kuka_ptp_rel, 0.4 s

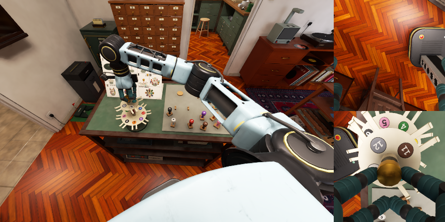R joints 83 13 -71 70 77 -103 80, 539 -41 236, 0 0 -100, 91 -42 0, 21, tips 18 -18 130, 19 19 131, -19 6 127, -19 -5 127. L joints 37 130 -21 113 -53 97 -85, 292 450 398, 0 0 -100, 0 -100 0, 112, tips 19 66 131, 19 -66 131, -19 -66 131, -19 66 131. Torso joints 749. Base. Head -26 52. Camera 120 -31 622, 55 -27 -79, -44 -90 0

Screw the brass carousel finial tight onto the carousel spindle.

R: PTP_REL {A1 -2.09, A2 -2.22, A3 2.92, A4 0.81, A5 -3.38, A6 -1.99, A7 51.05}
R: GRIP(6.2)
R: SET_index({index_x 0.0, index_y -1.0, index_z -1.0})
R: SET_middle({middle_x 0.0, middle_y -0.9, middle_z -1.0})
